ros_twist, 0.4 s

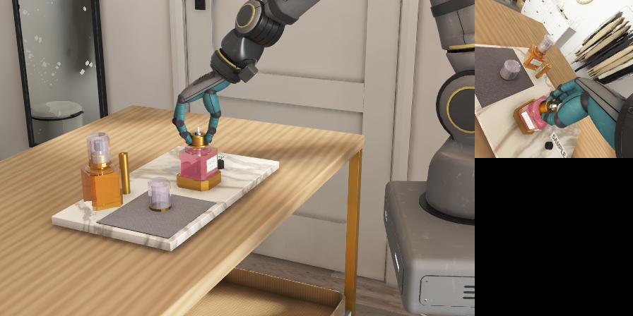R 486 -140 922, -1 0 -100, 100 -5 -1, 19, tips 13 24 104, 21 55 106, 5 55 105. Camera 304 1022 1298, 9 -94 -33, -100 -9 -2

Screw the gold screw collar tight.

twist: {linear: {x: 0.000, y: 0.001, z: -0.001}, angular: {x: 0.01, y: 0.01, z: -1.14}}
gripper: {position: 0.004}
thumb: {thumb_x: 0.000, thumb_y: 0.000, thumb_z: 0.000}
index: {index_x: 0.000, index_y: 0.000, index_z: 0.000}
middle: {middle_x: 0.000, middle_y: 0.000, middle_z: 0.000}
